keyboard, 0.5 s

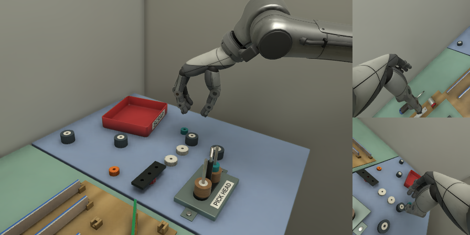R 57 270 546, -1 100 1, -92 -2 39, 27, tips 15 29 134, 25 72 135, 6 72 135, -11 73 131. L -327 119 156, 0 100 0, 74 0 -68, 104, tips 9 10 133, 25 -112 135, 6 -113 135, -11 -113 131. Base. Camera 1220, 3 48 88, 100 -5 0

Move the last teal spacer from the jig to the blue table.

R> d25 r26 s100 e7
